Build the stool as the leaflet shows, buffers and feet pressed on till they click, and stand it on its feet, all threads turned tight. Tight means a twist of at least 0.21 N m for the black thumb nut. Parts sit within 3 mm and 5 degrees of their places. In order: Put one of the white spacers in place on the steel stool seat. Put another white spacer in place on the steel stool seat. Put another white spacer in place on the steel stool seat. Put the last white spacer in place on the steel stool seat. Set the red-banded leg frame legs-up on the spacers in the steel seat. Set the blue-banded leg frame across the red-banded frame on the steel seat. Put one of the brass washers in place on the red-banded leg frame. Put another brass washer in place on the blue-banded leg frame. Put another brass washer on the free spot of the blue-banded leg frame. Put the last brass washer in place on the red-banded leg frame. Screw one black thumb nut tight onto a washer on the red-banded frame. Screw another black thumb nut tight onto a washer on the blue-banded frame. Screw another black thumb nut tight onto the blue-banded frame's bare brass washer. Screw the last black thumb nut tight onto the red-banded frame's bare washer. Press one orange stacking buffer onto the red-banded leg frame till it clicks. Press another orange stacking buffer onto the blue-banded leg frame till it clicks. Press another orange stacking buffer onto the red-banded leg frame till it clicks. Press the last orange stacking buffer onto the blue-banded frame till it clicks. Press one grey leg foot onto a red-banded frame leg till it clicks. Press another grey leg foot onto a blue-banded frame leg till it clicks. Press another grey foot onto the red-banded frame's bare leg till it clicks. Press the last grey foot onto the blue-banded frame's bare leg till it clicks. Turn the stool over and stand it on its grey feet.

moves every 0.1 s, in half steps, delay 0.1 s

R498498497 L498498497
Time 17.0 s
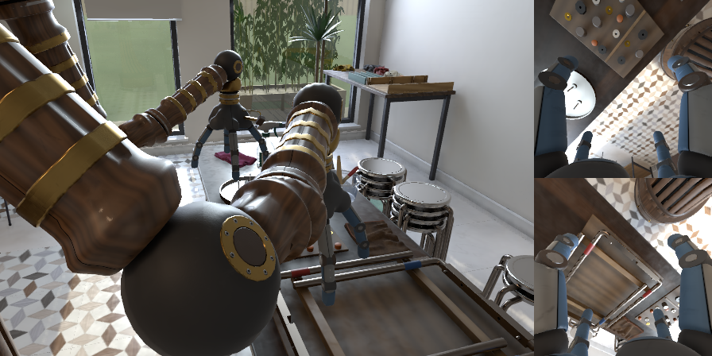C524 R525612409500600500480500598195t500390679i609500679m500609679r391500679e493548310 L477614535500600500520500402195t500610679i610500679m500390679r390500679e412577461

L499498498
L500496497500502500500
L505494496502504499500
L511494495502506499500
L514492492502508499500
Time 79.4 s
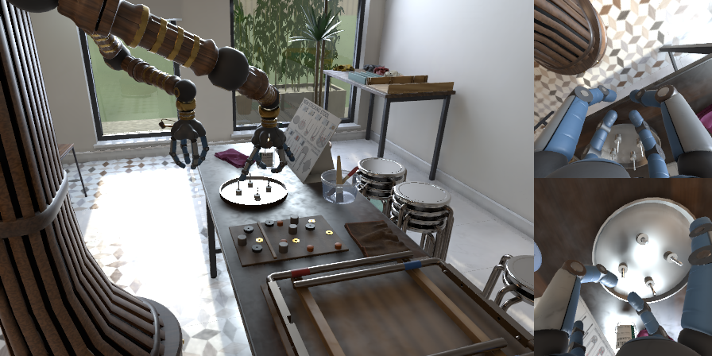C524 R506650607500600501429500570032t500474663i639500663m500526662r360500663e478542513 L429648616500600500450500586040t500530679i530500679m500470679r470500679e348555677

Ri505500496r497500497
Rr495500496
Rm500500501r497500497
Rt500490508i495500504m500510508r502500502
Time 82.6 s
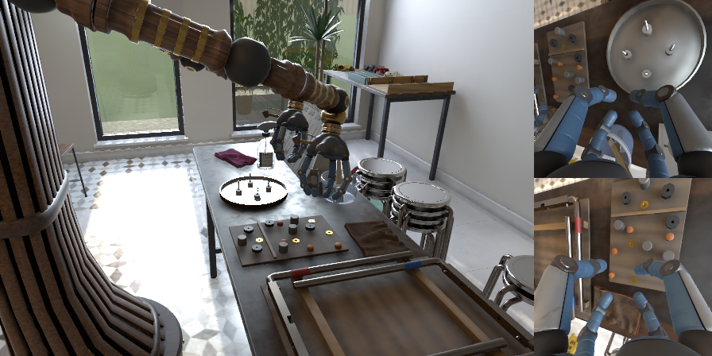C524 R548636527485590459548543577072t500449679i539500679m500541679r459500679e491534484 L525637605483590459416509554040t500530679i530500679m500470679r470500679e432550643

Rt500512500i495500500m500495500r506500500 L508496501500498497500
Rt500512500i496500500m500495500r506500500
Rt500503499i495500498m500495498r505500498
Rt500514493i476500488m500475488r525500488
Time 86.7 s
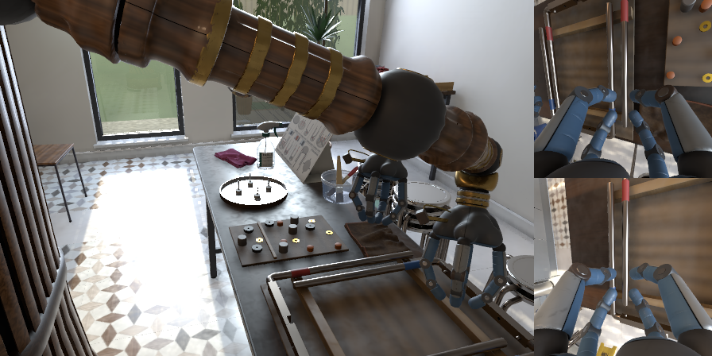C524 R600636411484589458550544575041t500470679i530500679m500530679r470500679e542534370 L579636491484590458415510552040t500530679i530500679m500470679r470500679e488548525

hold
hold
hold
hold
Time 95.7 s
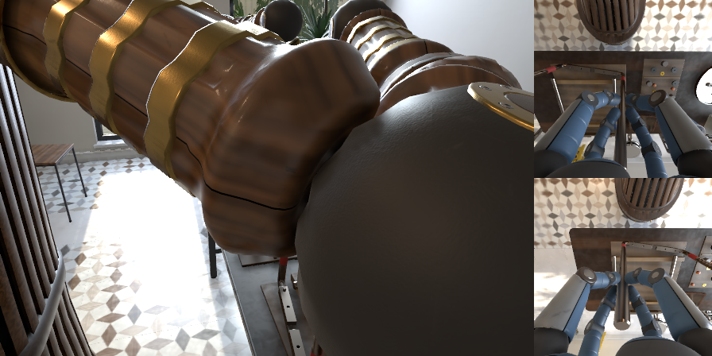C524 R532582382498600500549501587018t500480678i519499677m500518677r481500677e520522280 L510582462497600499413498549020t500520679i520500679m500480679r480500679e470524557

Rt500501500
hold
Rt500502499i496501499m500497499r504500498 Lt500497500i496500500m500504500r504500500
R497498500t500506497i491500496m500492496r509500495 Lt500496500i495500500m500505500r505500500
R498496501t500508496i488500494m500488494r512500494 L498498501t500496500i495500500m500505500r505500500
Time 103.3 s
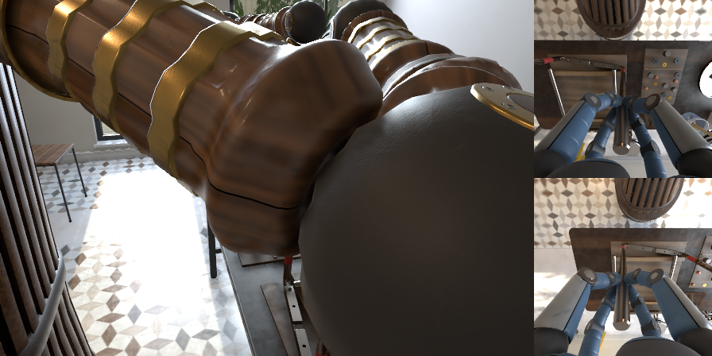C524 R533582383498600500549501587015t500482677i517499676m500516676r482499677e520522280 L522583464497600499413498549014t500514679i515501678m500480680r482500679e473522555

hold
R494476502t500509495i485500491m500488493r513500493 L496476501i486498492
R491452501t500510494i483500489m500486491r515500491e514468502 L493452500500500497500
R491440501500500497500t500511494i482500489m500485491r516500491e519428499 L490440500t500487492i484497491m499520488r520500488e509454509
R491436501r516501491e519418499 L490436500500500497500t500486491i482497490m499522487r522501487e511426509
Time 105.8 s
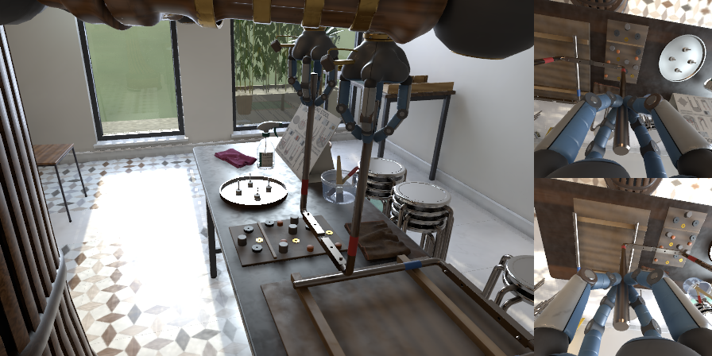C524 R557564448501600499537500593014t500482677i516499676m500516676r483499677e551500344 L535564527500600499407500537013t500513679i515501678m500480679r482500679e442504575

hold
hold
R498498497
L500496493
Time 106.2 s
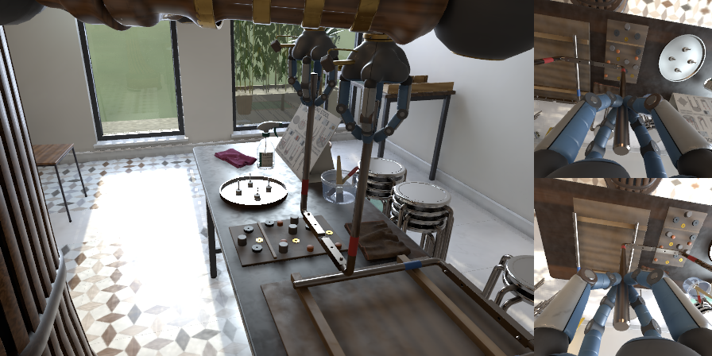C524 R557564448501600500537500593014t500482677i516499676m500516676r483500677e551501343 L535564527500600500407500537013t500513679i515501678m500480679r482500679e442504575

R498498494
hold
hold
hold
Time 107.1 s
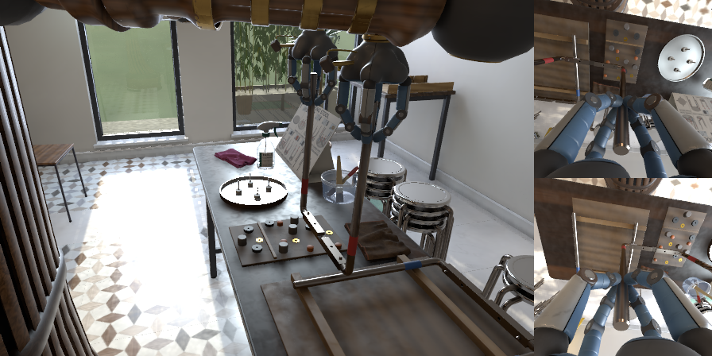C524 R556564449501600500537500593014t500482677i516499676m500516676r483499677e550501346 L534564528500600500407500537013t500513679i515501678m500480679r482500679e442504577

Lt499486491i482494489 B495531500
Lt499486491 B494536501
Lt499486492 B494540501
Lt499486492i482493490 B493544500
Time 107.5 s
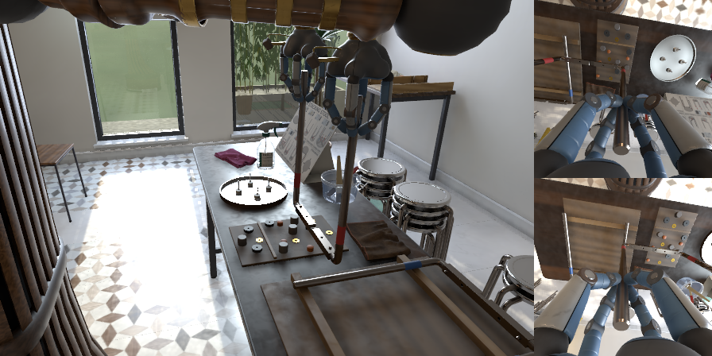C524 R550564461501600500537500593014t500482677i516499676m500516676r483499677e544501358 L528564541500600500407500537013t500513679i515501678m500480679r482500679e436504590

Lt499486492 B492548500
Lt499486492 B492552500
L496496498t499486492 B492555500
Lt499486492 B491557501
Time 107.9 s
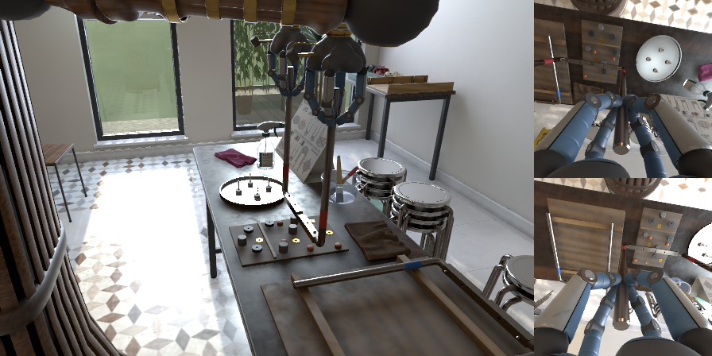C524 R540564484501600500537500593014t500482677i516499676m500516676r483499677e533501383 L518564564500600500407500537013t500513679i515501678m500480679r482500679e424504615

Lt499486492 B490558501
Lt498486492 B490559500
Lt498486492 B491560500
Lt498486492i483493489m499525484 B491559501
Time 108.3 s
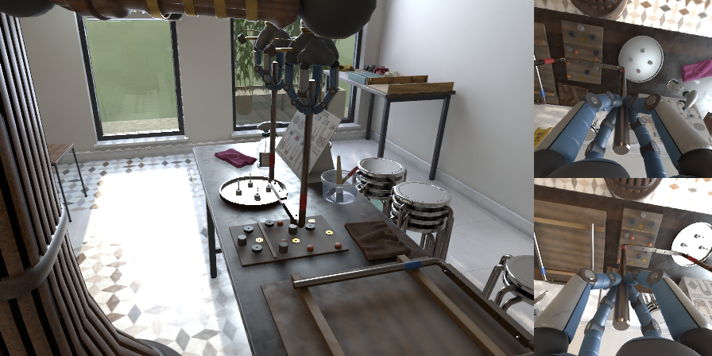C524 R530564506501600500537500593014t500482677i516499676m500516676r483499677e525501402 L508564585500600500407500537013t500513679i515501678m500480679r482500679e415504633

Lt498486492 B491558501
Lt498486492 B491556500
Lt498486492 B491554500
Rt499511493 Lt498486492 B491551501
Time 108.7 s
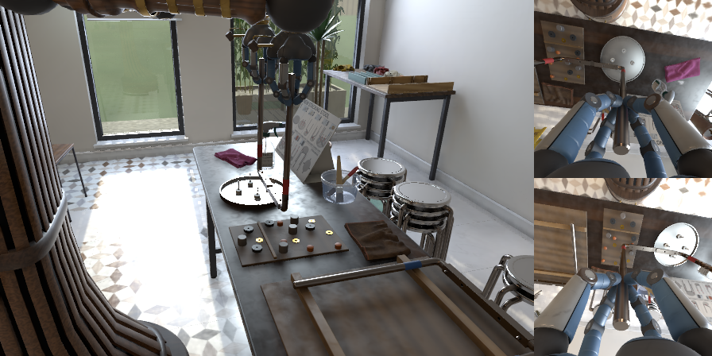C524 R519564530501600500537500593014t500482677i516499676m500516676r483499677e514501426 L497564610500600500407500536013t500513679i515501678m500480679r482500679e405504657

Lt498486492 B492548501
Lt498486492 B493544500
Lt498486492 B494539500
R499498496501500502500t499511494r515501491 Lt498486492i483492490 B495534500
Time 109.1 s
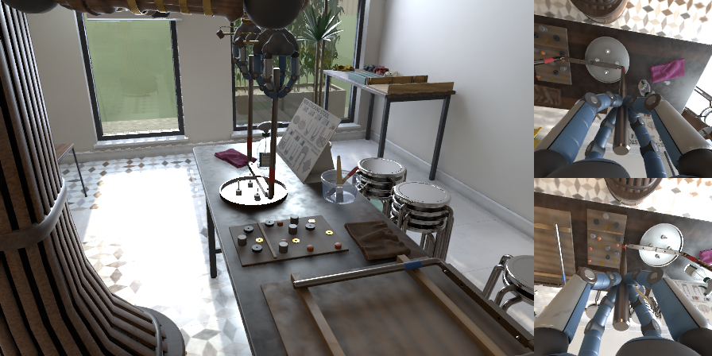C524 R509564553501600500536500593014t500482677i516499676m500516676r483499677e503501450 L486564632500600500407500536013t500513679i515501678m500480679r482500679e393504681

Lt498486492 B496529500
R499496496 Lt498486492m499526484 B496523500
Lt498486492 B497517500
Rt499511493 Lt498486492 B498511500
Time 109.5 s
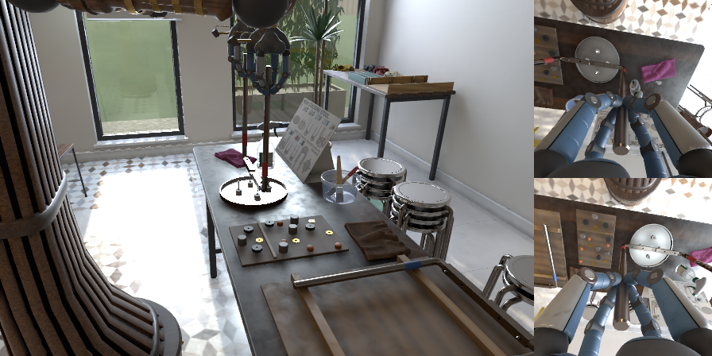C524 R504564564500600500536500593014t500482677i516499676m500516676r483499677e498501459 L482564643500600500407500536013t500513679i515500678m500480679r482500679e389504691

Rt499511493 Lt498486492
Rt499511493 Lt498486492r525501484
Rt499511493 Lt498486492
Rt499511494 Lt498486492
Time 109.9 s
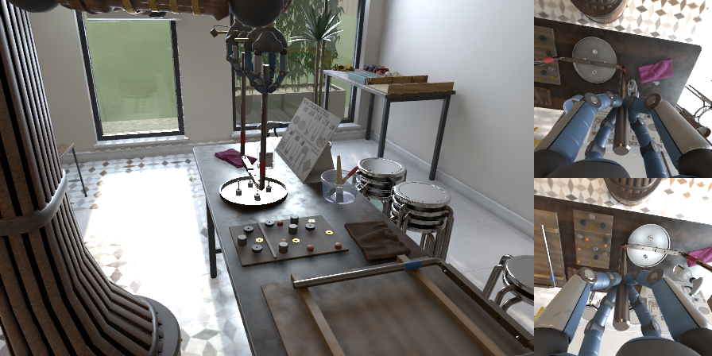C524 R503564565500600500536500593014t500482677i516499676m500516676r483499677e498501461 L481564645500600500407500536013t500513679i515500678m500480679r482500679e388504692

Rt499511494 Lt498486492i484492490
Rt499511494i482500488 Lt498487492
Rt499511494 Lt498487492
Rt499511494 Lt498487492
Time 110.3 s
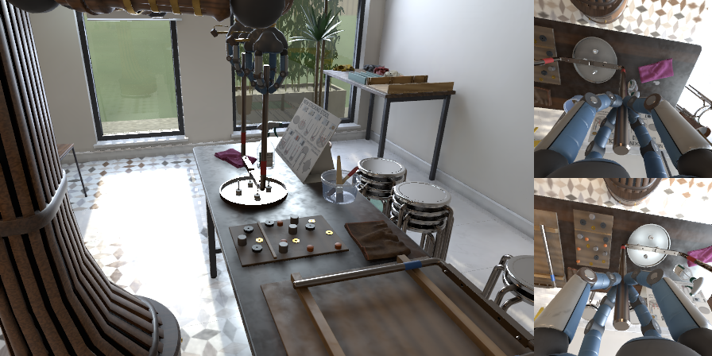C524 R503564565500600500536500593014t500482677i516499676m500516676r483499677e498501461 L481564644500600500407500536013t500513679i515500678m500480679r482500679e388504692

Rt499511494 Lt498487492
Rt499511494 Lt498487492
Rt499511494 Lt498487492
R496500491500500497500t499511494 L496498491500500497500t498487493i484492491
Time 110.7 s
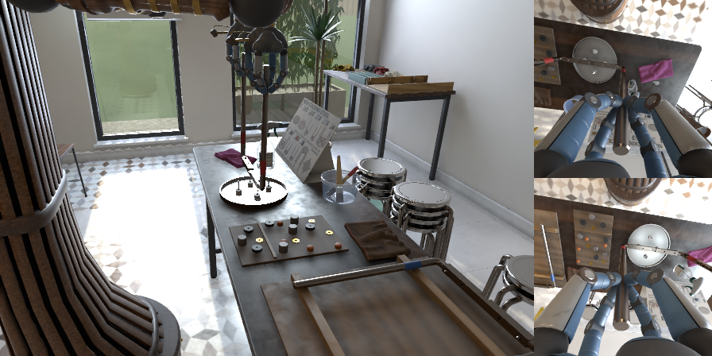C524 R503564565500600500536500593014t500482677i516499676m500516676r483499677e498501461 L481564644500600500407500536013t500514679i515500678m500480679r482500679e388504692

R496504484503498493500t499511493 L492502481501498494500t498487493
R496502484t499511493 L493500483502498496500t498487493
Rt498511494 Lt498487493
Rt498511494 L499496496t498487493
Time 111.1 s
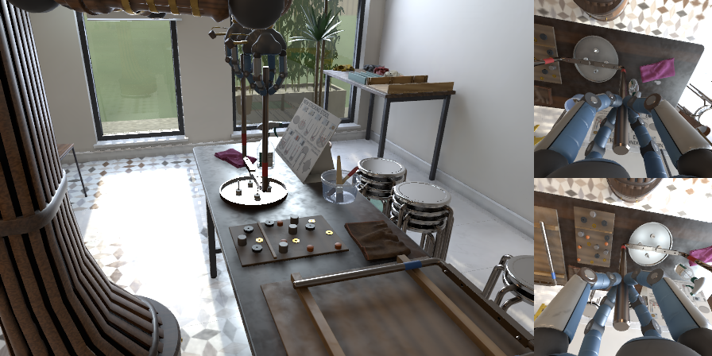C524 R503565563503600501536498593014t500482677i516499676m500516676r483499676e497501458 L480565642503600501407502536013t500513679i515500678m500480679r482500679e388505692

Rt498511494 Lt498487492
Rt498511494 Lt498487492
R499500498t498511494i482500489 L498500497t498487493
R499504496t498511494 L496504495t498487493
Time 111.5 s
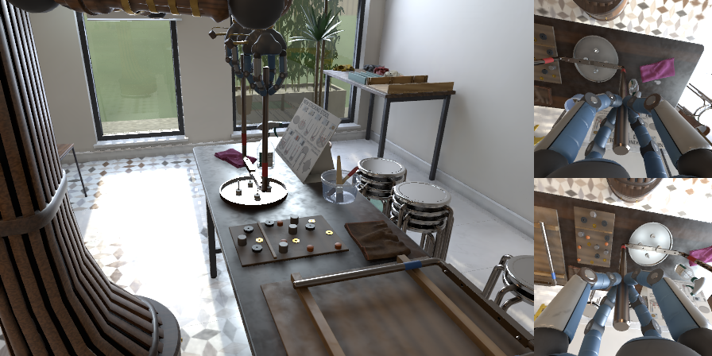C524 R503565563503600501536498593014t500482677i516499676m500516676r483499677e497502458 L480565642502600500407502536013t500513679i515500678m500480679r482500679e388506692

R499508496t498511493 L496506495t498487493
R498508497t498511493 L498506497t498487492
R498506497t498511493 L499506498t498487492
R499506498t498511494 L499508498t498487493
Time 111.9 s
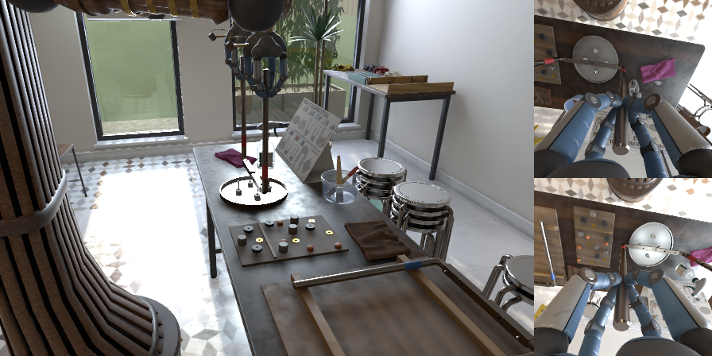C524 R503567563503600501536498593014t500482677i516499676m500516676r483500677e497503458 L480567642502600500407502536013t500513679i515500678m500480679r482500679e387507692

R498508497t498511494 L498506497t498487493r525501484
R498508497t498511494 L498506497t498487493
R498506497t498511494 L498506497502498499500t498487492
R498506497t498511494 L498506497t498487492
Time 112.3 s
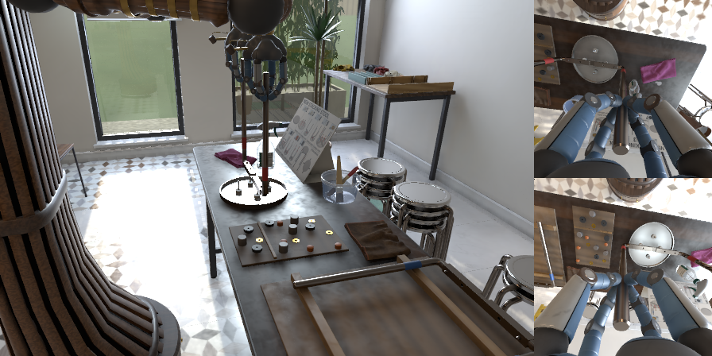C524 R503570563503600501536498593014t500482677i516499676m500516676r483500677e497504458 L480569642502600501407502536013t500513679i515500678m500480679r482500679e387508692

R498506497t498511494 L498506497t498487493
R498506497t498511494 L498506497t498487493
R498508497t498511494 L498506497t498487493
R498508497t498511494 L498506497t498487492
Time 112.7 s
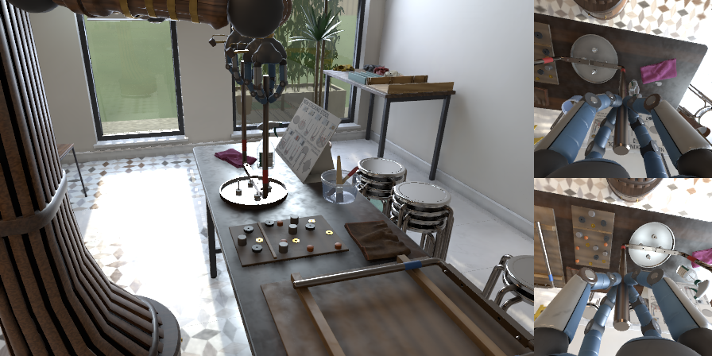C524 R503572563503600501535498593014t500482677i516499676m500516676r483500677e497506458 L480572642503600501406502535013t500513679i515500678m500480679r482500679e387510692

R498506497t498511494 L498506497t498487492
R498506497t498511494 L498506497t498487492
R498508497t498511494 L498508497t498488493m499527483
R498508497t498511494e500502507 L498508497t498488493i484491491
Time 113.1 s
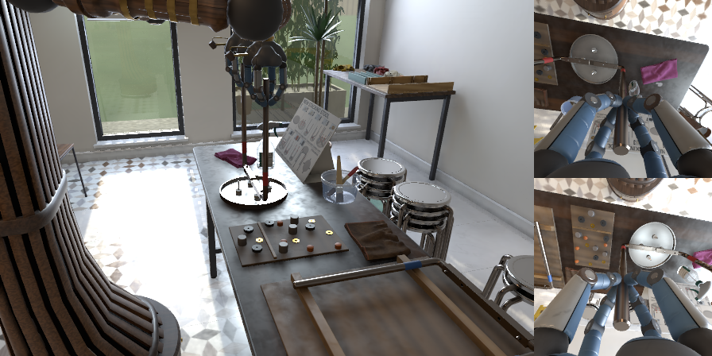C524 R503574563503600501535498593014t500482677i516499676m500516676r483500677e497507458 L480574642503600501406502535013t500513679i515500678m500480679r482500679e387511692

R498506497t498511494e501498504 L498506497t498488493
R498506497t498511494 L498506497t498488493
R498506497t498511494 L498506497t498488493e506500498
R498506497t498511494 L498506497t498488493e506500498
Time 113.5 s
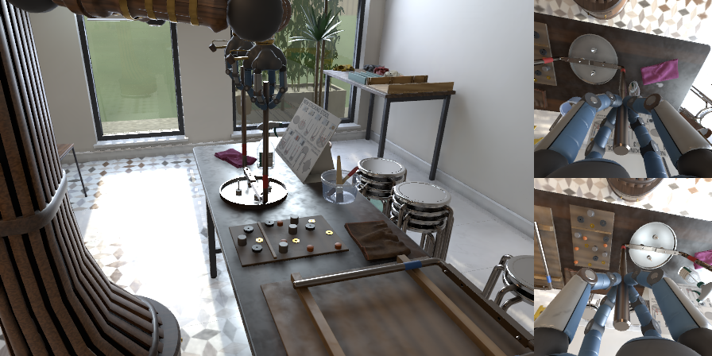C524 R503576563503600501536498593014t500483677i516499676m500516676r483500677e497507458 L480576642503600501406502535013t500513679i515500678m500480679r482500679e387512692

R498504497t498511494 Lt498488493e506500498
Rt498511494 Lt498488493
Rt498511494 Lt498488493i485491491
Rt498511494 Lt498488493
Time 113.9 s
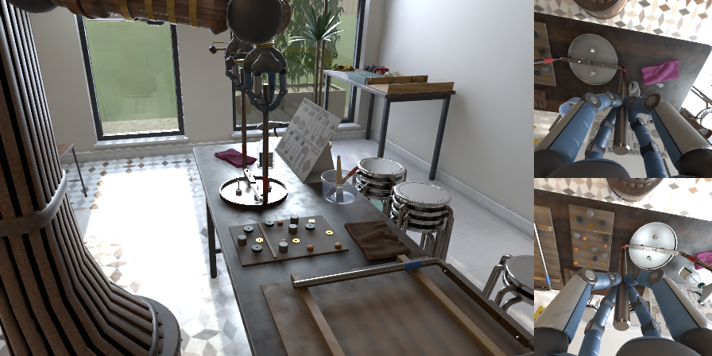C524 R503578563503600501536498593014t500483677i516499676m500516676r483500677e497508458 L480577642503600501406502535013t500513679i515500678m500480679r482500679e386512692

Rt498511494 Lt498488493
Rt498511494 Lt498488493
Rt498511494 Lt498488493
Rt498511494 Lt498488493
R498496497t498511494 Lt498488493
Rt498511494 Lt498488493
Rt498511494 Lt498488493
Rt498511494 Lt498488493
R494496495500502500500t498511494 L503498498500504500500t498488493
R483496493500510500500t498511494 L513498501500510500500t498488493
R474496491500518500500t498511493 L522496504500516500500t498488493
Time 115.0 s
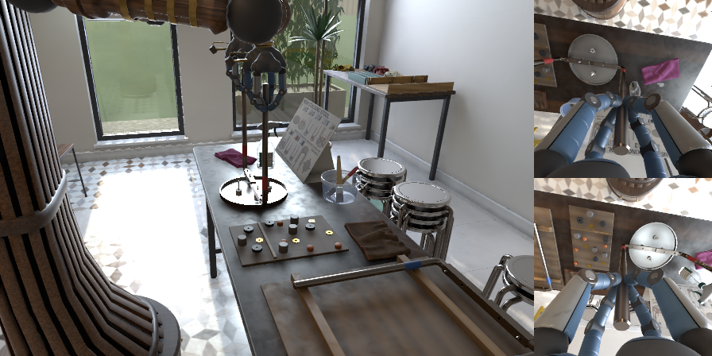C524 R502577562503600501537498593014t500483677i516500676m500516676r483500677e497508457 L481577642503600501407502538013t500513679i515500678m500480679r482500679e387512692

R470496492500522500500t498511493 L530496503502520499500t498488493
R467498492500522500500t498511494r515500492 L531496502502522499500t498488493r526501484
R465498493500522500500t498511494 L530496501499522498500t498488493r525501484
R467498495501522502500t498511494 L530496501500522497500t498488493
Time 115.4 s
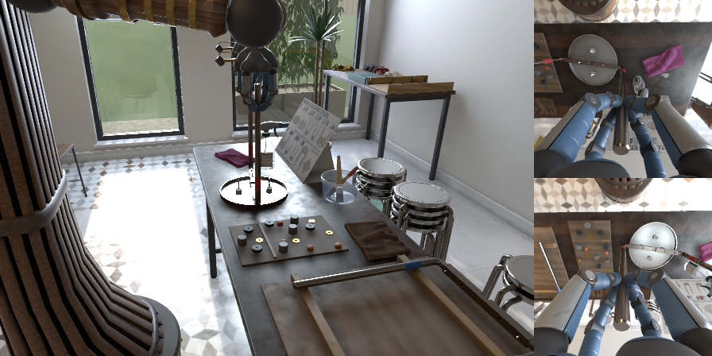C524 R496577561504600500552498585014t500483677i516500676m500516676r483500677e496510457 L488577644502600500415502552013t500513679i515500678m500480679r483500679e391511690

R466498497501522502500t498511493r515500491e499508506 L530496498502522499500t498488493
R464498498500522500500t498511493e500504507 L531496495502522499500t498488494r526501484
R466496500500522500500t498511493e501504512 L531496495502520499500t497488493r525501484
R464498501500522500500t498511494e501506514 L530496493502520499500t497488493
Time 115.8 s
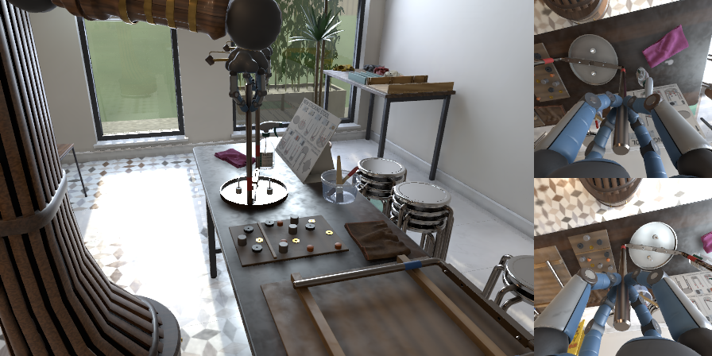C524 R489577561504600500566498575014t500483677i516500676m500516676r483500677e496511457 L495577644503600500425502566013t500513679i515500678m500480679r483500679e397510688

R465498503501522502500t498511494 L529496492500522497500t497488493
R466496505501522502500t498511494 L529496492499522498500t497488493
R466496505498522501500t498511494 L529496489500522500500t497488493
R467498506500522500500t498511494 L531496488502522499500t497488493e534494483
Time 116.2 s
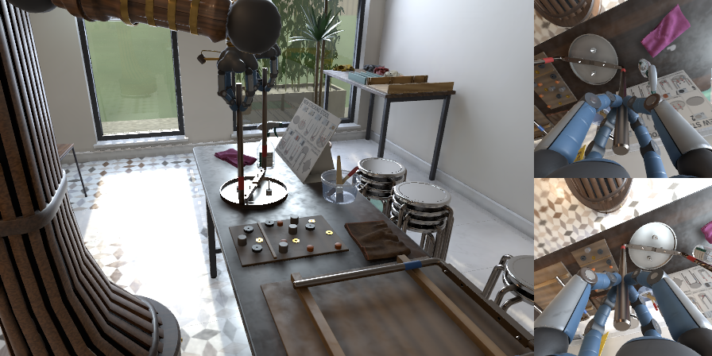C524 R482577563503600499578498562014t500483677i516500676m500516676r483500677e496513460 L502577643503600499437503578013t500513679i515500678m500480679r482500679e403509686

R469498508500522500500t498511493 L529498486502522499500t497488493e536492482
R467498509500522500500t498511493 L528496485502522499500t497488493e532494482
R468496511501522502500t498511493 L527496483500522497500t497488493e533496481
R469496512501522502500t498511494 L526496484499520498500t497488493i485492492
